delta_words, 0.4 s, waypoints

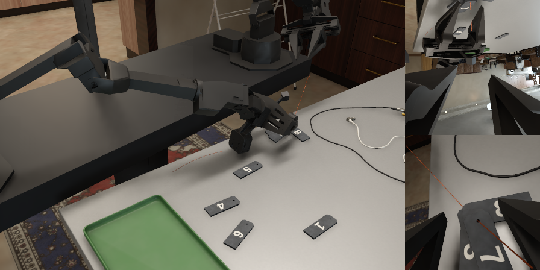R 210 503 837, 65 59 49, 57 6 -82, 48. L 257 373 951, -34 43 -84, 82 -31 -49, 30. Camera 535, 0 54 84, 100 0 0

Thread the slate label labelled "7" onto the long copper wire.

R left 61 up 66 near 36 ccw 1 tipright 1
